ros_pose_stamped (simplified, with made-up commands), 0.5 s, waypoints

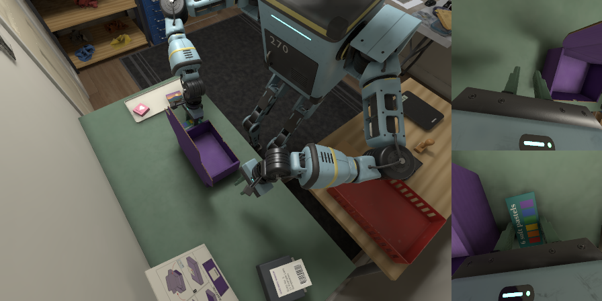R 485 -169 15, 17 -2 -98, -11 -99 0, 50. L 557 240 124, 32 -25 -91, -13 -97 22, 28. Base. Camera 789 378 857, -35 -34 -87, -75 66 4
right_pose: {position: {x: 0.4851, y: -0.1692, z: 0.0145}, orientation: {x: 0.995, y: -0.053, z: 0.088, w: 0.004}}
right_gripper: {position: 0.0497}
left_pose: {position: {x: 0.5566, y: 0.2397, z: 0.1242}, orientation: {x: 0.977, y: -0.045, z: 0.170, w: 0.120}}
left_gripper: {position: 0.0279}
base: {forward: 0.0000, left: 0.0000, turn_left: 0.000}

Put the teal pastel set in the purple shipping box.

right_pose: {position: {x: 0.4843, y: -0.1694, z: 0.0879}, orientation: {x: 0.995, y: -0.053, z: 0.088, w: 0.004}}
right_gripper: {position: 0.0475}
base: {forward: 0.0000, left: -0.0001, turn_left: 0.000}
